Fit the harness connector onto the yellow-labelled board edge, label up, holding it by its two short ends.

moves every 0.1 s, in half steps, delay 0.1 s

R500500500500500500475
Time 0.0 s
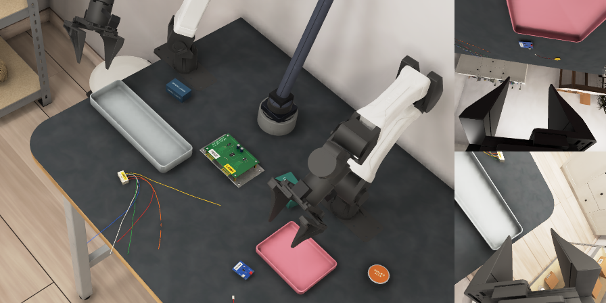C550 R449831585479578441415456472075 L560830468438563454556495418075

R507502485504492500500
R518502464511478500500
R528504438521458503500
R534504416528442506500
R540506402532430508500
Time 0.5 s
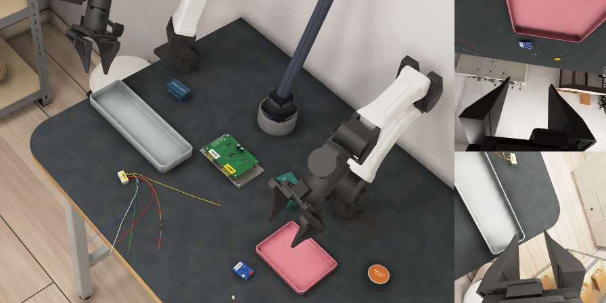C550 R453831574491584447425459448050 L560830468438563454556495418075

R544504399533426509500
R546506398534424511500
R546508394534422513500
R545514395531422514500
R544520397531420514500
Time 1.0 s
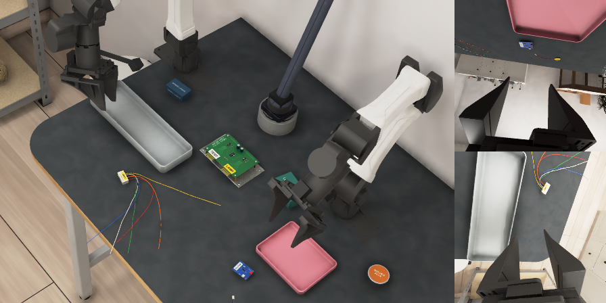C550 R462832552508595469470472409050 L560830468438563454556495418075

R542534403530420516500
R540552406529420518500
R534564421526426516500
R525566439520436514500
R517560457514456508500
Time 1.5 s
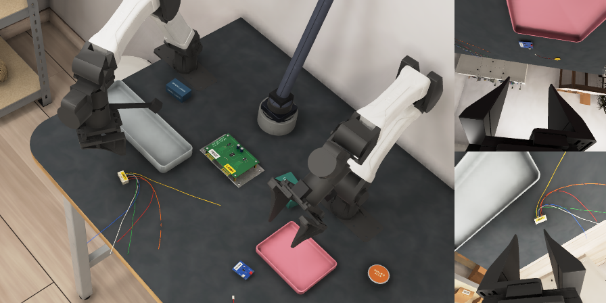C550 R471843531506600496533494406050 L560830468438563454556495418075

R512550468506478505500
R508536477
R503522484
R500512491
R499506497502500501500
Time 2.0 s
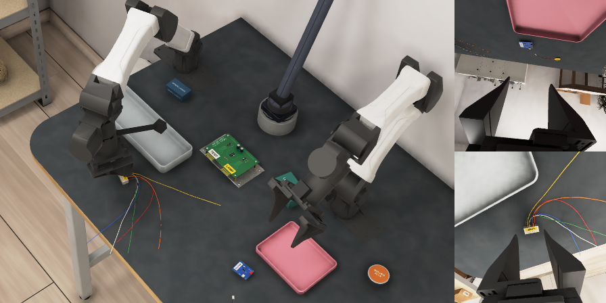C550 R473852524503600501546499411050 L560830468438563454556495418075

hold
hold
hold
R499516497503500499497
R499530497505500498500
R501536498
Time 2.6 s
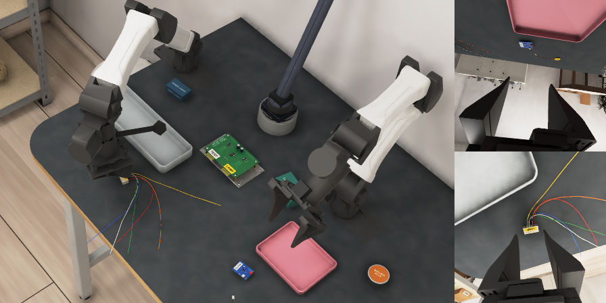C550 R473854524504600502547500411047 L560830468438563454556495418075

R500532500504502500500
R500526500
R500518500
hold
hold
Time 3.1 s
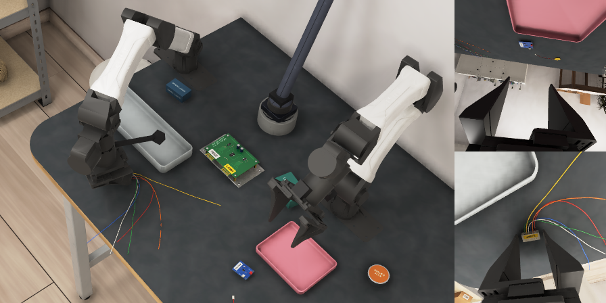C550 R473860524504600505546502411047 L560830468438563454556495418075

hold
R500502500500500500460
R500502500500500500460
R500502500500500500460
R500502500500500500490
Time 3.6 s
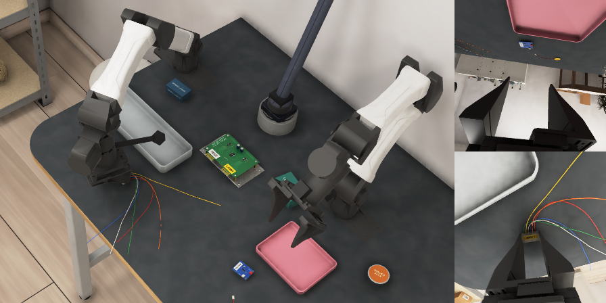C550 R473860524505600505546502411032 L560830468438563454556495418075

R500502500500500500490
R500502500500500500490
R500502500
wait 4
R504478500
R509458500500494500500
R514450498497468501500
R521456497497438501500
R532468497496418498500
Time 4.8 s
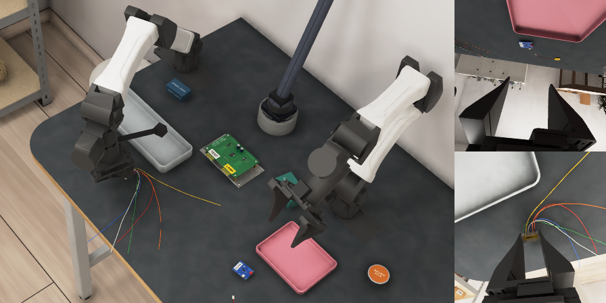C550 R475853524504600505557502418032 L560830468438563454556495418075

R540478498496412498500
R542488499496412498500
R543492498498412499500
R546496497498410499500
R546498495497410501500
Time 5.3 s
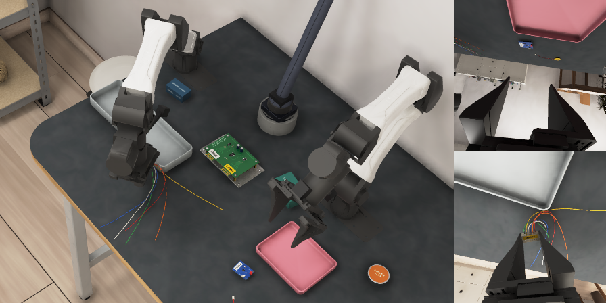C550 R485849523502600504597499475032 L560830468438563454556495418075

R546500497497412501500
R544500496498412499500
R544500496498412499500
R545500494498410499500
R546498495497410501500
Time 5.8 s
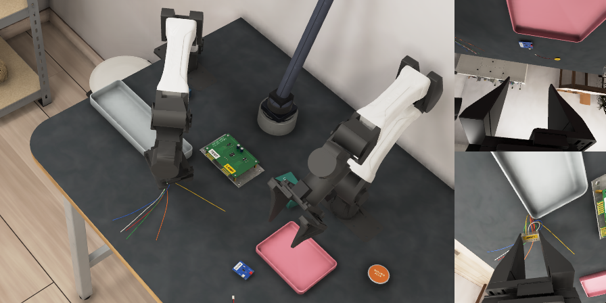C550 R495849522500600502589499546032 L560830468438563454556495418075

R546498495499412502500
R546498495499412502500
R546500495500412500500
R546502495500412500500
R546504495499412502500
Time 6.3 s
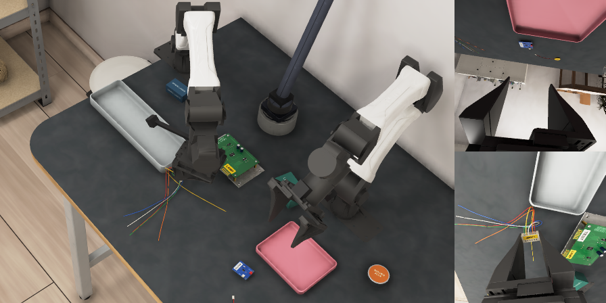C550 R506849520498600501536500593032 L560830468438563454556495418075

R546504495497412501500
R544504496497412501500
R545506494499412502500
R543508493499414502500
R541510497499424502500
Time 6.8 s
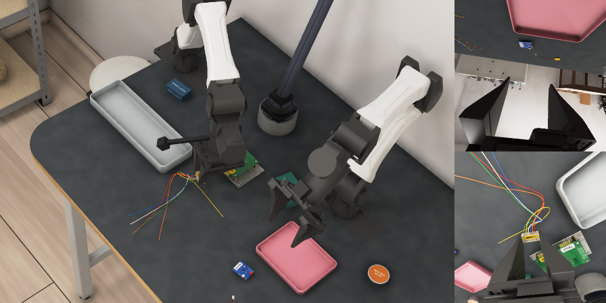C550 R517850519498600498465501594032 L560830468438563454556495418075

R538512504498440504500
R533514510499464502500
R528514515
R520510514
R511506509
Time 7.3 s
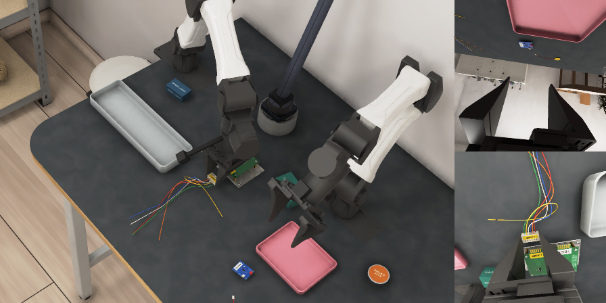C550 R525854521498600497435501576032 L560830468438563454556495418075

R506502505
hold
hold
hold
hold
